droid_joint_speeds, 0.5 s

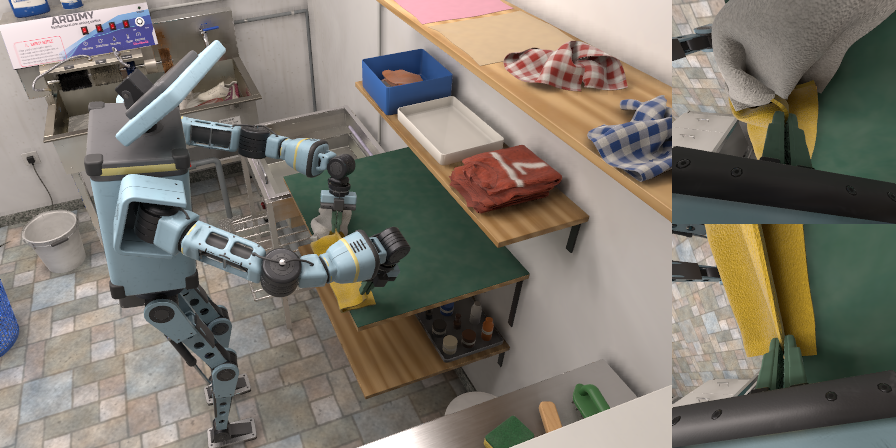R joints 74 38 -63 52 -96 103 -76, 508 -365 932, -32 22 -92, 95 0 -33, 4. L joints 83 -10 -77 37 87 -85 120, 507 -90 947, -22 -25 -94, 95 -28 -14, 3. Torso joints 512. Base. Camera 154 -1411 2092, 20 75 -64, 95 -30 -5

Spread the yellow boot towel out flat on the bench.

[0.03, -0.06, -0.02, -0.12, -0.02, 0.00, -0.05, 1.00, -0.01, 0.02, 0.00, 0.02, -0.04, 0.07, -0.02, 1.00, 0.000, 0.000, 0.000, 0.000]
